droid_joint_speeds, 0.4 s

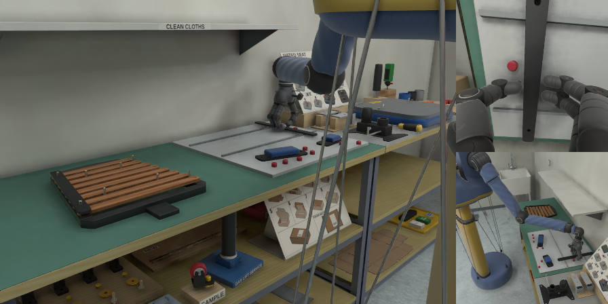R joints 15 28 59 62 23 -93 -148, 416 -1003 786, 0 0 -100, 48 88 0, 34, tips 0 -29 158, 15 28 161, -15 28 161. Torso joints 924. Base. Camera 83 763 1199, 30 -91 -28, -95 -32 0

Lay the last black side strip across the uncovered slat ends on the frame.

[0.00, 0.00, 0.00, 0.00, 0.00, 0.00, 0.00, 0.85, 0.000, 0.010, 0.000, 0.000, -0.019, -0.002, 0.000, -0.019, -0.002, 0.000, 0.000, 0.000, 0.000]
